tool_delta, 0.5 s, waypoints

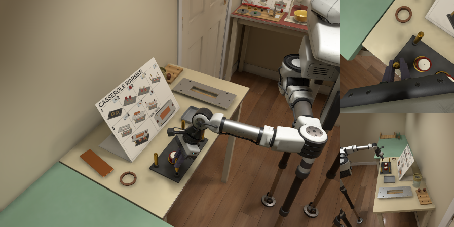R 11 914 748, -42 90 -14, -33 0 94, 15. Base. Camera 1011, -1 66 75, 100 1 0

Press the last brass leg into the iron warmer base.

R496498510500500500485 B500500500
